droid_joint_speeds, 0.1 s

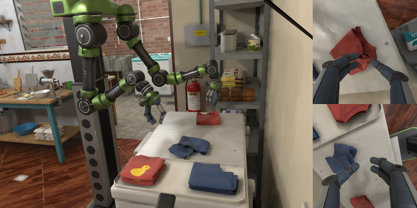R joints 5 -19 141 -7 -75 -171, 404 -266 152, 14 -2 -99, -95 26 -14, 25, tips 0 -22 145, 12 20 147, -12 20 146. L joints -1 26 81 -19 -94 -127, 621 212 90, -17 -25 -95, 54 78 -30, 28, tips 0 23 145, 12 -22 146, -12 -22 146. Torso joints 687. Base. Camera 790 -1316 598, -32 90 -30, 95 31 -9

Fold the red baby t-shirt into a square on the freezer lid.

[0.00, 0.00, 0.00, 0.00, 0.00, 0.00, 0.81, 0.000, 0.000, 0.000, 0.000, 0.000, 0.000, 0.000, 0.000, 0.000, -0.13, -0.10, 0.19, -0.18, 0.10, -0.13, 0.77, 0.000, 0.000, 0.000, 0.000, 0.000, 0.000, 0.000, 0.000, 0.000, 0.000, 0.000, 0.000, 0.00]
